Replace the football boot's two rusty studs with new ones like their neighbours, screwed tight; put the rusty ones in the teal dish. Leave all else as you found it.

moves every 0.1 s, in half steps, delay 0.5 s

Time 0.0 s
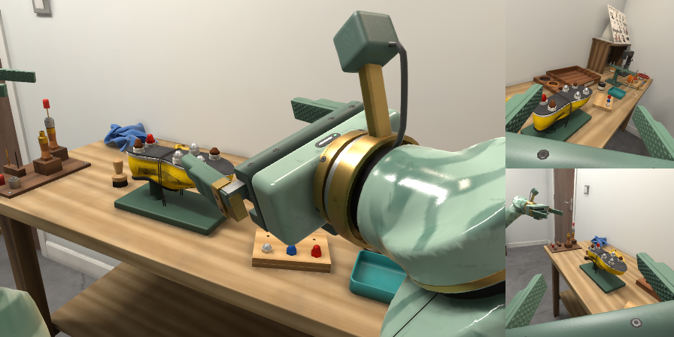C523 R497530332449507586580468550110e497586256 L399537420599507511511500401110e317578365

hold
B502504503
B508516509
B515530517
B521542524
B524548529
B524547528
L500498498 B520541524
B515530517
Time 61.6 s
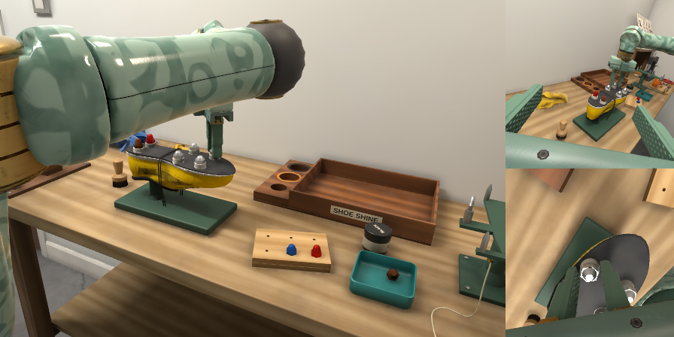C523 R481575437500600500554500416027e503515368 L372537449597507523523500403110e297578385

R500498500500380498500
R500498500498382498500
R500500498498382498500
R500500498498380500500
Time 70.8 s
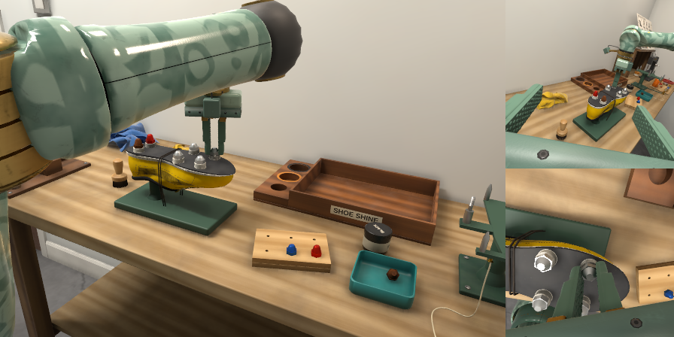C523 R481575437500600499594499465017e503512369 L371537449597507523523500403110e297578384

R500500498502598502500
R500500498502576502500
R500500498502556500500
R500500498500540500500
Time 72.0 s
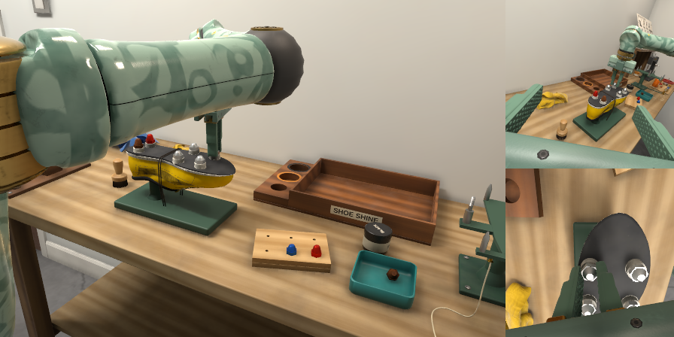C523 R481575437501600499479500402017e504518368 L371537449597507523523500403110e297578385

R498490500
R496480500
R484464501502506500500
R464454505502516500500
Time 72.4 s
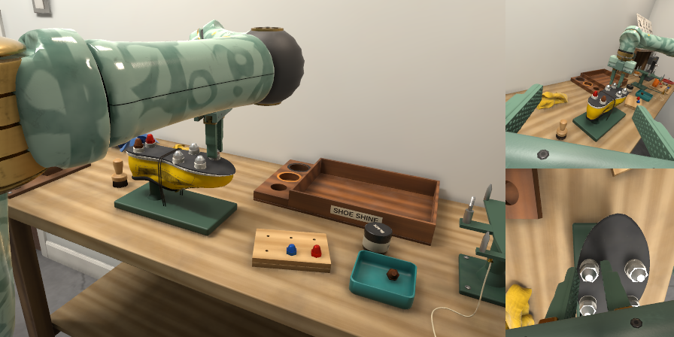C523 R481575437501600499478499403027e504519368 L371537449597507523523500403110e297578385

R429460511500536500500
R397474516500554502500
R381484519500562502500
R379490519500562502500
R391494516500558500500
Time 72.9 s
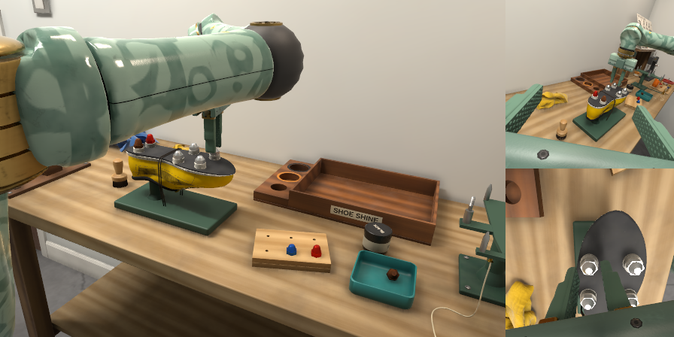C523 R479570437501600500474500403027e502515369 L372537449597507523523500403110e297578385

R407496513500550500500
R434496509502534502500
R460498505502520502500
R484498501500510502500
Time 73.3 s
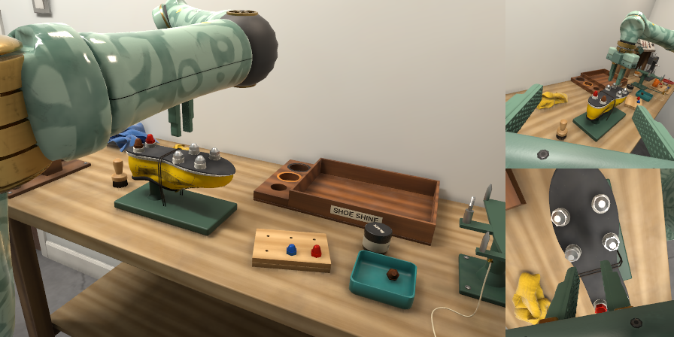C523 R458564441500600500440500420027e490515379 L371537449597507523523500403110e297578385

hold
R500498500500500500500
hold
R500502500
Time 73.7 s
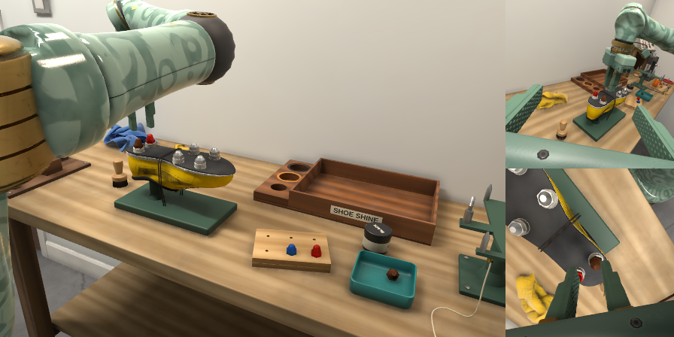C523 R440564444501600500418500443027e480516384 L371537449597507523523500403110e297578385

R500510500
R500520500
R500528502502498500500
R502532502
R502534502
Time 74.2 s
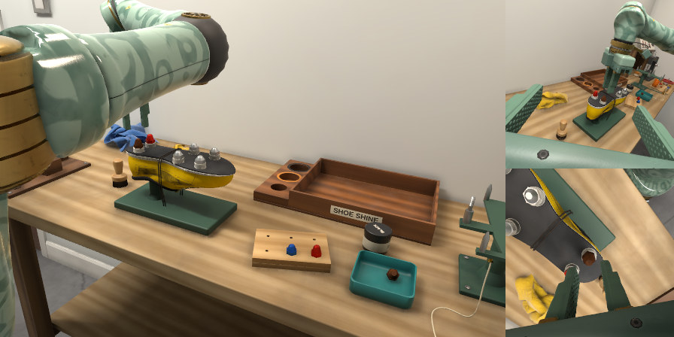C523 R439564444500600500417500445027e480516384 L371537449597507523523500403110e297578385

R500532500
R500524498
R500514498
hold
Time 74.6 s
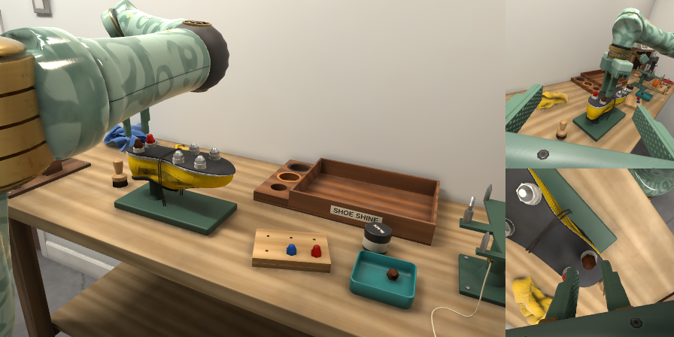C523 R439570444500600500417500444027e480519384 L371537449597507523523500403110e297578385

hold
hold
R500500500500500500473
hold
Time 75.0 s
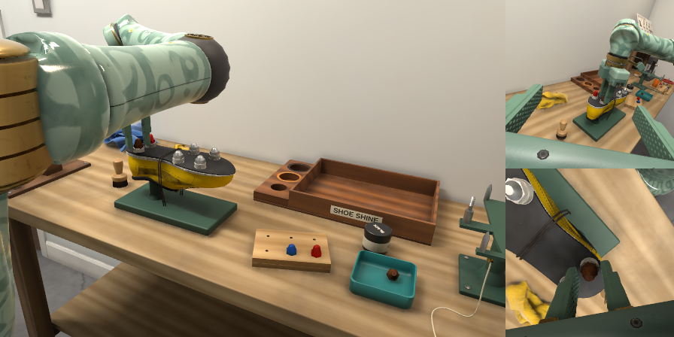C523 R439574444500600500417500444027e480523384 L371537449597507523523500403110e297578385

hold
hold
R500500500500474500500
R500500500500428498500
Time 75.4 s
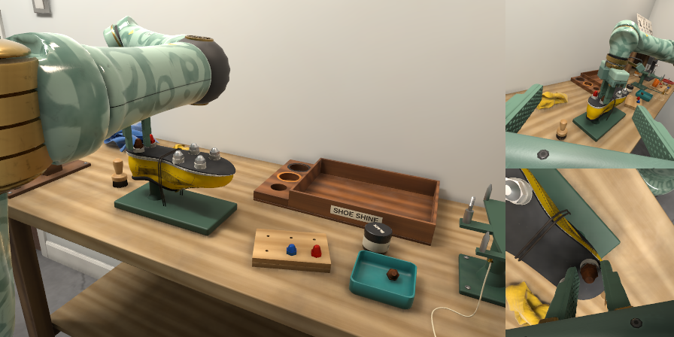C523 R439575444500600500417500444017e480523384 L371537449597507523523500403110e297578385

R500500500500394498500
R500500500500382498500e500486500
R500498500500382496500
R500498500500382496500
R500498500500384496500
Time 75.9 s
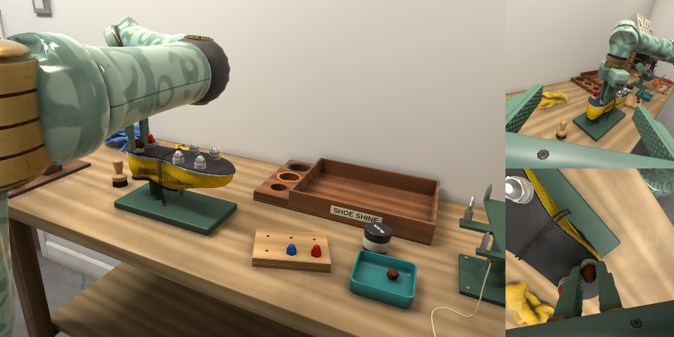C523 R439575444500600500432500427017e480522384 L371537449597507523523500403110e297578385

R500498500500382498500
R500498500500382498500
R500498500500384498500
R500498500500382496500
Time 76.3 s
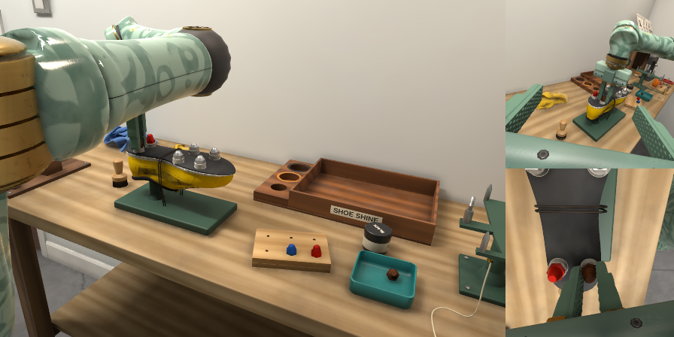C523 R439575444500600500500500400017e480518384 L371537449597507523523500403110e297578384

R500498500502382496500
R500498500500382498500
R500498500500384498500e498496502
R500498500500382498500
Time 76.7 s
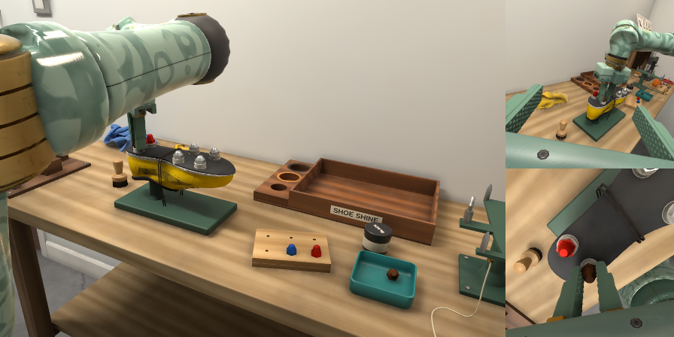C523 R439575444500600500576500435017e480514384 L371537449597507523523500403110e297578384

R500498500500382498500
R498498500500382496500
R498498500502382496500
R498498500502382498500
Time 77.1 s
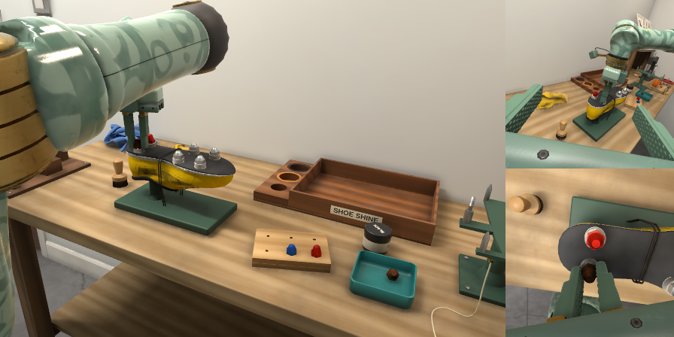C523 R439575444500600500599500514017e480512384 L371537449597507523523500403110e297578385

R498498500500382498500
R498498500500382496500
R498498500500382498500
R498498500500382498500
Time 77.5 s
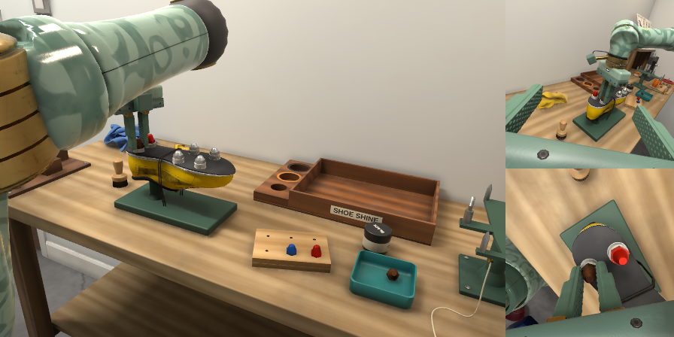C523 R439575444500600500554500584017e479509384 L372537449597507523523500403110e297578385

R498498500500382498500
R498498500500408498500
R498498500500452498500
hold
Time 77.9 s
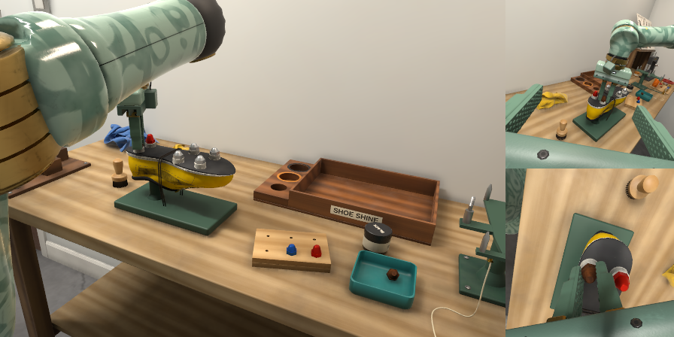C523 R439575444500600500471500596017e478507384 L372537449597507523523500403110e297578385

hold
hold
R498498500502502500510
hold
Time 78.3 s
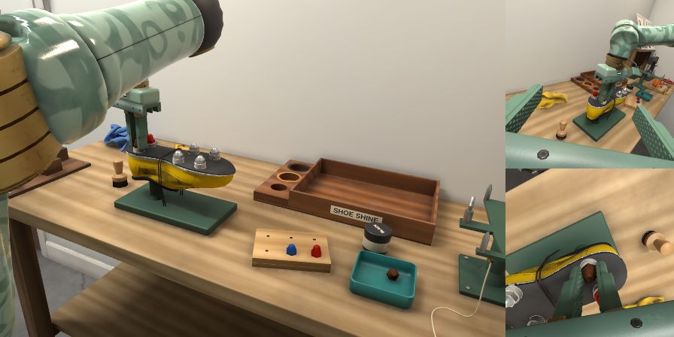C523 R439575444500600500415500553017e478506384 L372537449597507523523500403110e297578385

R500498500
R502498500500500500500
R502500500500526500500
R500500498500572502500
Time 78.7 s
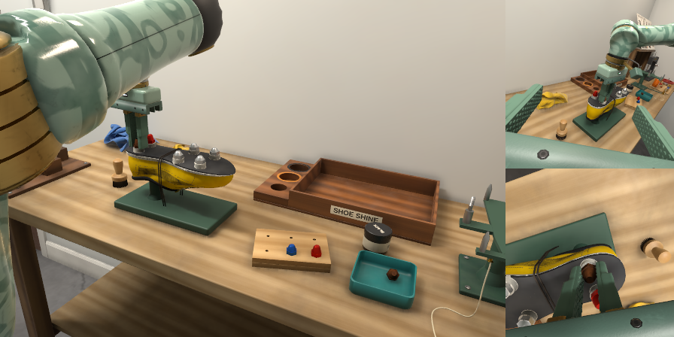C523 R439575444500600500414500551027e478506384 L371537449597507523523500403110e297578385

R500500498500606502500
R500498498500618502500e506514500
R500498498500620502500
R500500500502620502500
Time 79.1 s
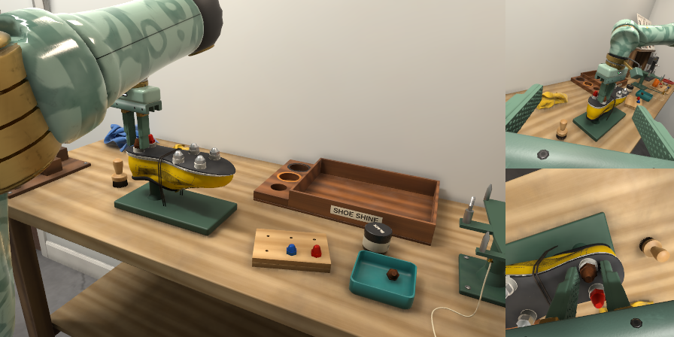C523 R439574445500600500417500556027e478506384 L371537449597507523523500403110e297578385

R500500500502620502500
R500500498500620502500
R500498498500620502500
R500498500500620502500
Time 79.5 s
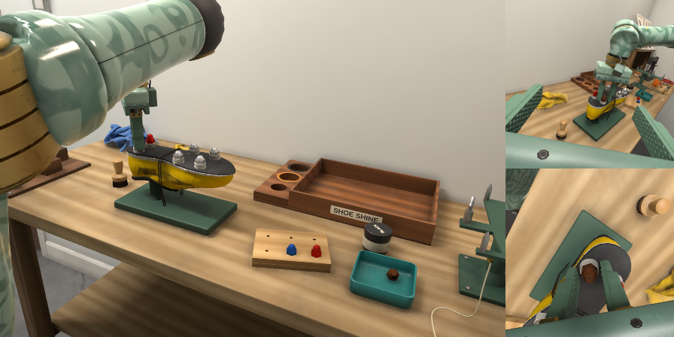C523 R439574444500600500484500599027e479508384 L371537449597507523523500403110e297578385

R500500500502620502500
R500500498502620502500
R500500498500620502500
R500500500500618502500
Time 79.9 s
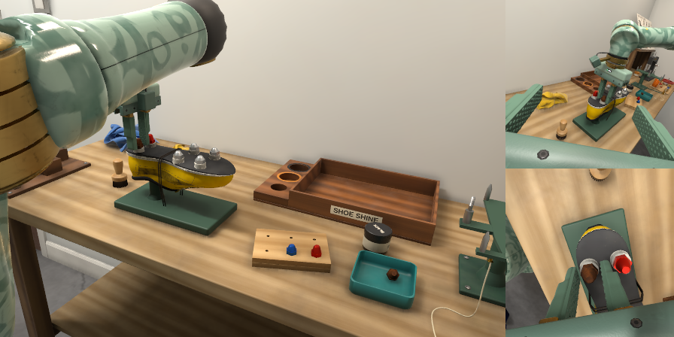C523 R439574444500600500574500568027e479510384 L371537449597507523523500403110e297578385

R500500500500618502500e502520502
R500498498500618502500
R500500498500620502500
R500500500500620500500
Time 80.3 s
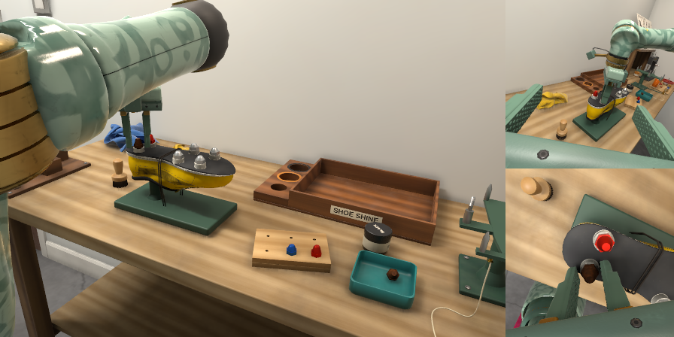C523 R439574444500600500600500498027e480512384 L371537449597507523523500403110e297578385

R500498500500620500500
R500500498502620502500
R500500498502620502500
R500500498500618502500
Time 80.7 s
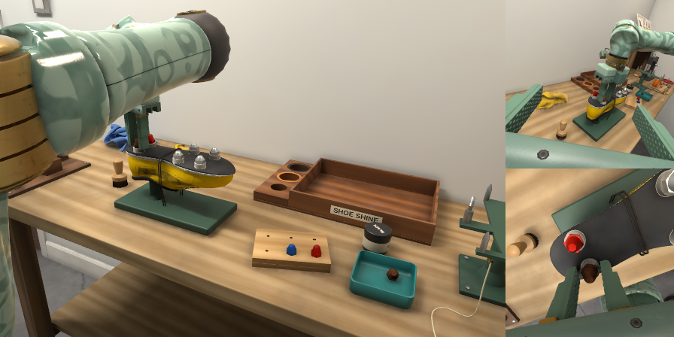C523 R439574444500600500563500422027e480516384 L371537449597507523523500403110e297578385

R500498500500620502500e496524502
R500498500500620502500
R500500498500592502473
R500500498500548500500
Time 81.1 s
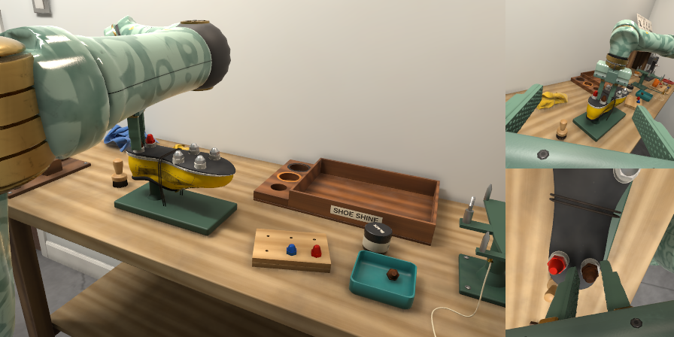C523 R439575444500600501481501402027e481519384 L371537449597507523523500403110e297578385

hold
hold
hold
hold
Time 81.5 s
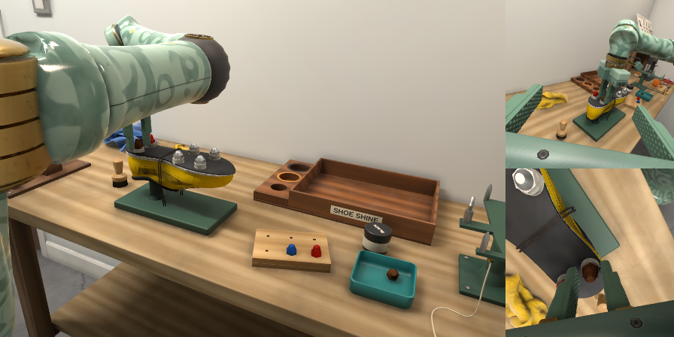C523 R439574444500600500416500446027e480523384 L371537449597507523523500403110e297578385

hold
hold
R500500500500474500500
R500500500500428498500
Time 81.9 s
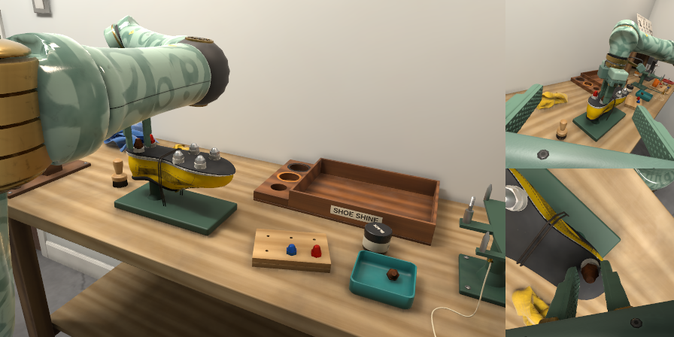C523 R439574444500600500413500451017e480523384 L371537449597507523523500403110e297578385

R500500500500394498500
R500500500500382498500
R500500500500380498500
R500500500500380498500
R500498500500380496500
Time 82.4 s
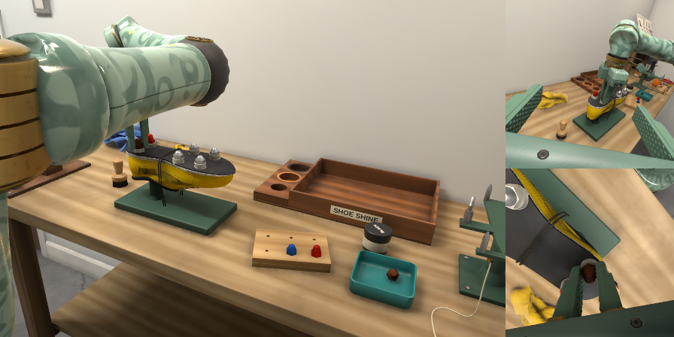C523 R439574444500600500420500440017e480522384 L371537449597507523523500403110e297578385

R500498500500380496500
R500498500500378496500
R500498500500380498500
R500498500500380498500e498490500
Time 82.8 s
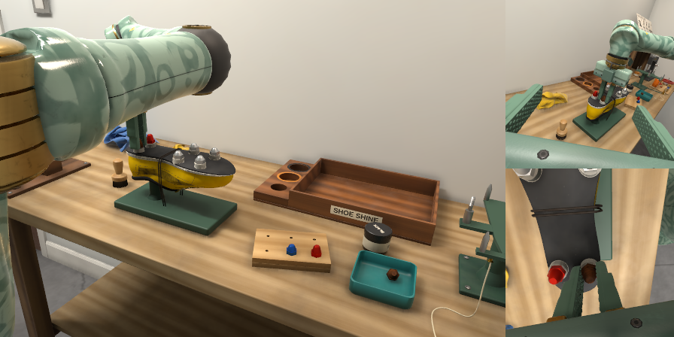C523 R439574444499600500493500400017e481518384 L371537449597507523523500403110e297578385

R500498500500380498500
R500498500500380498500
R500498500502382498500
R500498500502380496500
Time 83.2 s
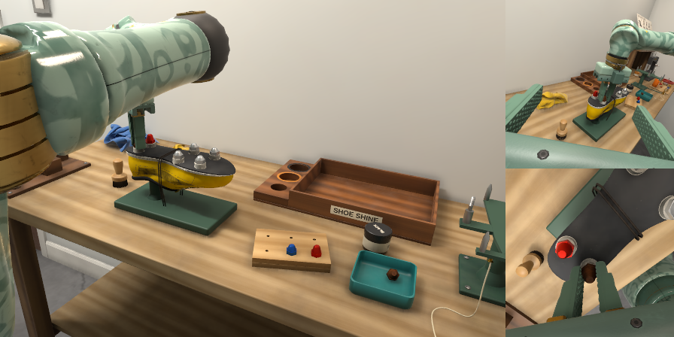C523 R439574444500600500572500431017e480514384 L371537449597507523523500403110e297578385

R500498500500380496500
R500498500500380496500
R500498500500380498500
R500498500500380498500
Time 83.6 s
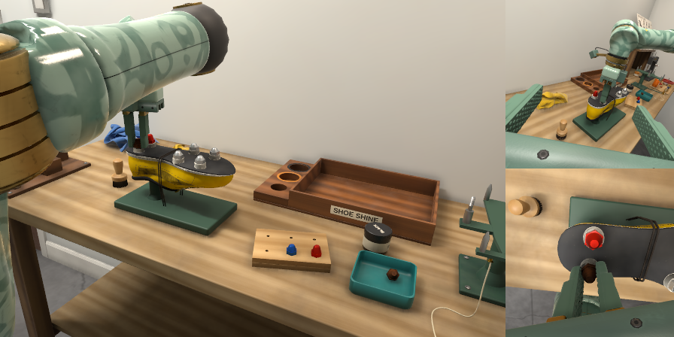C523 R439574444499600500599501511017e480512384 L371537449597507523523500403110e297578385

R500498500502380496500
R500498500502380496500
R500498500500380496500
R500498500500380498500
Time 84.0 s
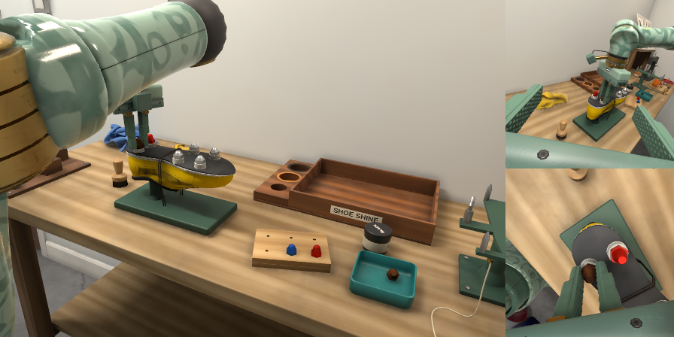C523 R439574444500600500556500583017e479509384 L371537449597507523523500403110e297578385

R500498500500382498500
R500498500500408498500
R500498500500452498500
hold
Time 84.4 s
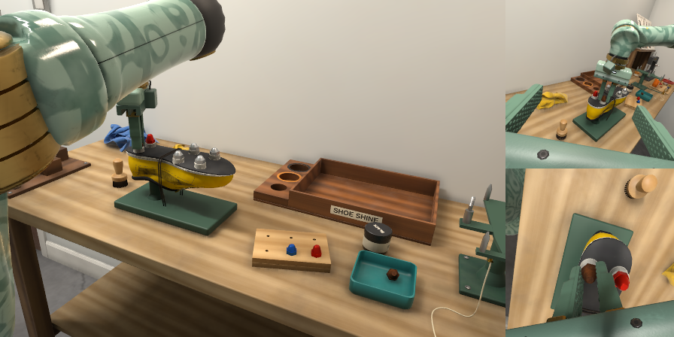C523 R439574444500600500462500592017e478507384 L371537449597507523523500403110e297578385

hold
hold
R500498500500500498510
hold
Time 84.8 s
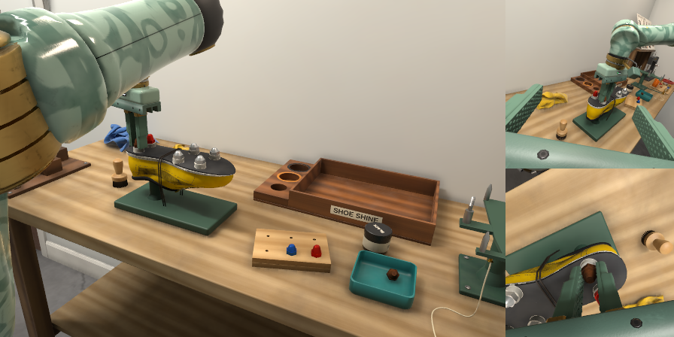C523 R439574444500600500415500553017e478506384 L371537449597507523523500403110e297578385

hold
hold
R500500498502528502500e508508499
R500500500502574502500
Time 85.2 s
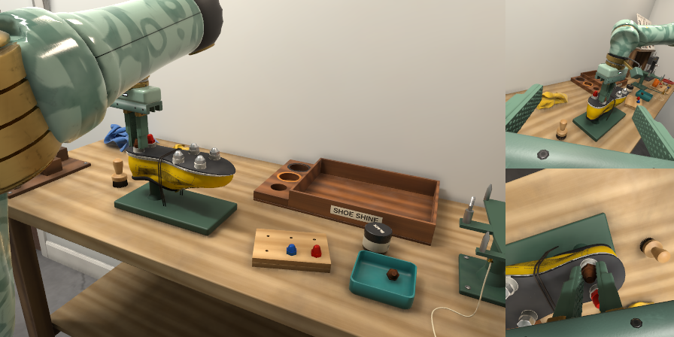C523 R439574444500600500414500550022e478506384 L371537449597507523523500403110e297578385

R500500500500606502500
R498498498500616502500
R500498498500620502500
R502498500502620502500
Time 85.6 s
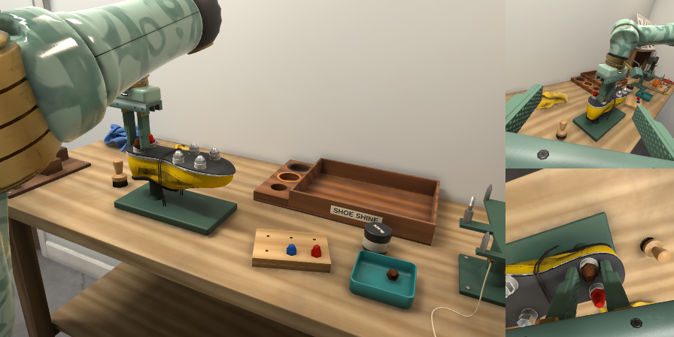C523 R439574444500600500417500556027e478506384 L371537449597507523523500403110e297578385

R500500500502620502500
R498500498500620502500e502514502
R500500498500620502500
R502500500500620502500
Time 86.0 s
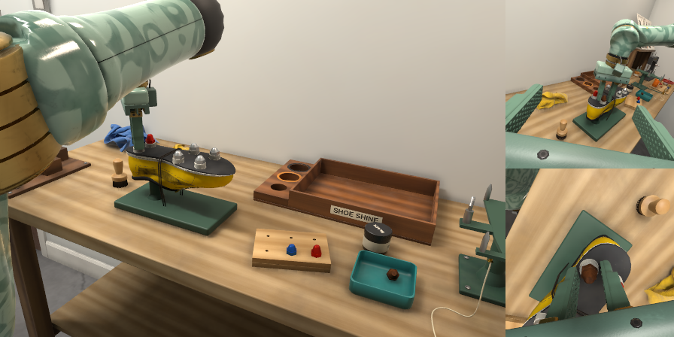C523 R439574444500600500496500600027e478507384 L371537449597507523523500403110e297578385

R500500498502620502500
R500498498502620502500
R500498498500620502500
R500498500500620502500
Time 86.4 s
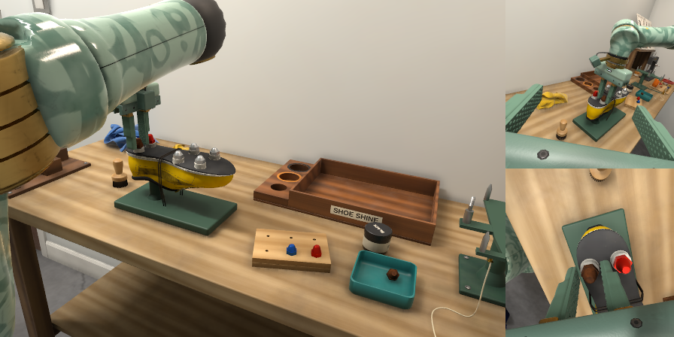C523 R439574444500600500573500568027e479510384 L371537449597507523523500403110e297578385

R500500500500618502500e502520502
R500500500500620502500
R500500500500620502500
R500500498500620500500
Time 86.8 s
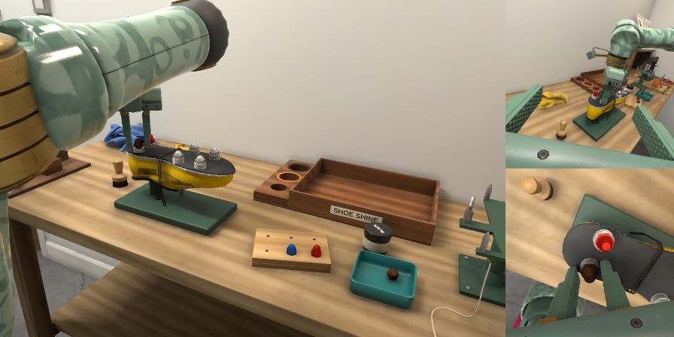C523 R439574444500600500599500487027e480511384 L371537449597507523523500403110e297578385

R500500498500620500500
R500500498502618502500
R500500498502620502500
R500498500500620502500
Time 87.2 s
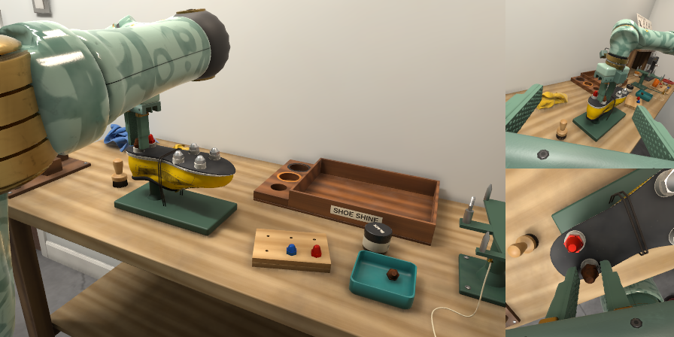C523 R439574444500600500563500422027e480515384 L371537449597507523523500403110e297578385

R498500500500620502500e496524502
R500500500500618502500
R500500498500592500473
R500498498500548500500
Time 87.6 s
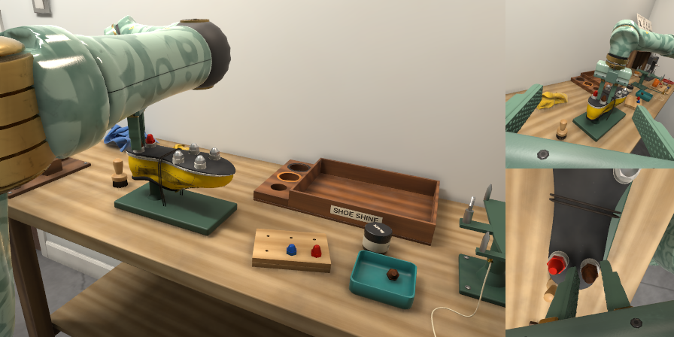C523 R439574444500600500470500405027e481518384 L371537449597507523523500403110e297578385

hold
hold
R500498500500472500500
R500498500500426498500
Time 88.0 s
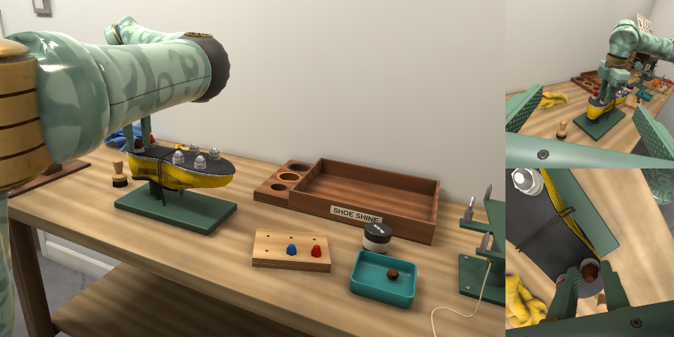C523 R439574444500600500416500446018e480522384 L371537449597507523523500403110e297578385

R500498500500394498500
R500498500500382498500
R500498500500380498500
R500498500500380498500
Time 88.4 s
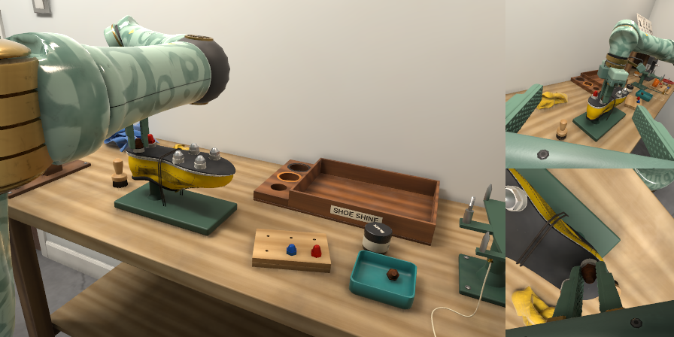C523 R439574444500600500420500439017e480522384 L371537449597507523523500403110e297578385

R500498500500380498500
R500498500500380496500
R500498500500382496500
R500498500500382498500e498490500
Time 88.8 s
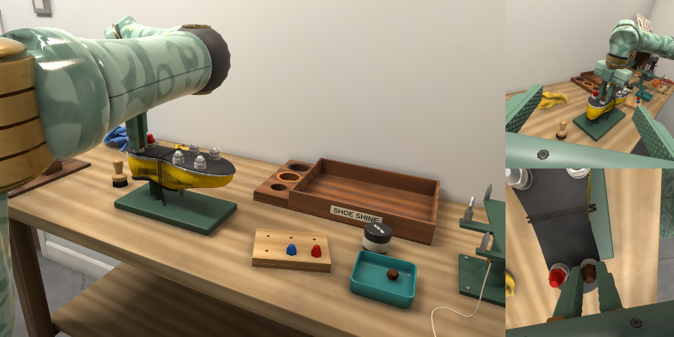C523 R439574444500600500494500400017e480518384 L371537449597507523523500403110e297578385

R500498500500380498500
R500498500500380498500
R500498500500380498500
R500498500502380498500
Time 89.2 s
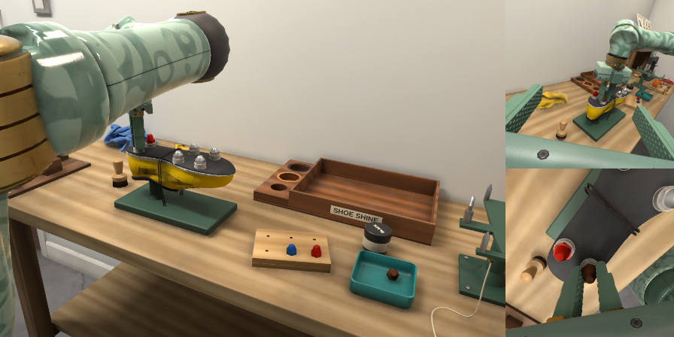C523 R439574444500600500572500430017e480514384 L371537449597507523523500403110e297578385

R500498500502380496500
R500498500500380496500
R500498500500382496500
R500498500500380498500
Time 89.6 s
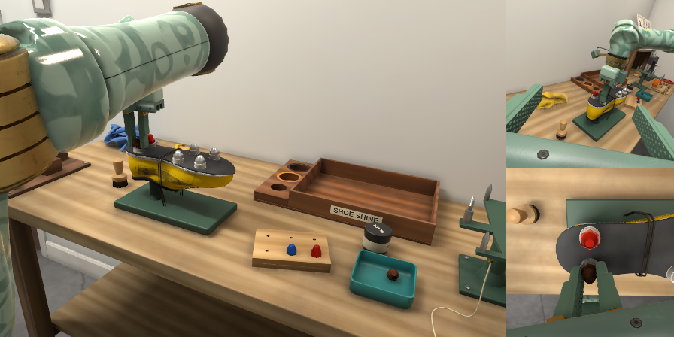C523 R439574444499600500599501511017e480512384 L371537449597507523523500403110e297578385

R500498500500380498500
R500498500502380498500
R500498500502380496500
R500498500500380496500
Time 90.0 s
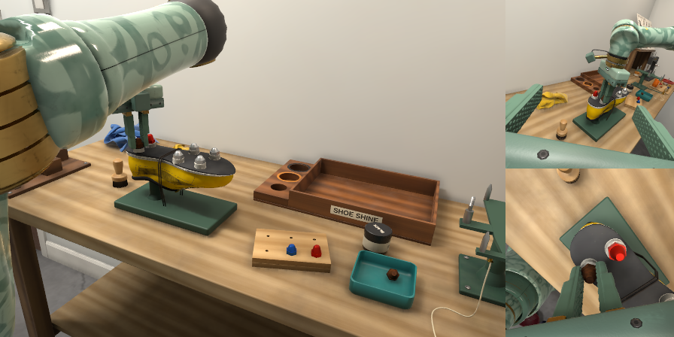C523 R439574444500600500565500576017e479509384 L371537449597507523523500403110e297578385

R500498500500380496500
R500496500500382498500
R500496500500408498500
R500498500500452498500
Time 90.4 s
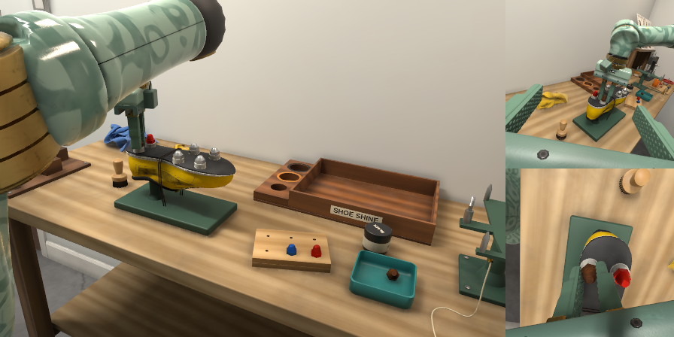C523 R439574444500600500472500596017e478507384 L371537449597507523523500403110e297578385

hold
hold
hold
R500498500502500500510
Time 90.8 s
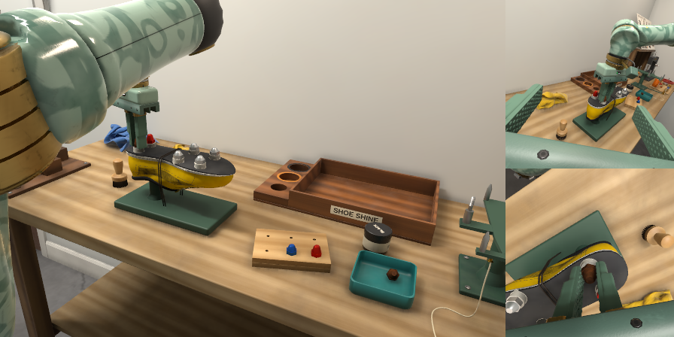C523 R439574444500600500415500553017e478505384 L371537449597507523523500403110e297578385

hold
R500498500
hold
R500498498500526500500e502508502
R500498498500572500500
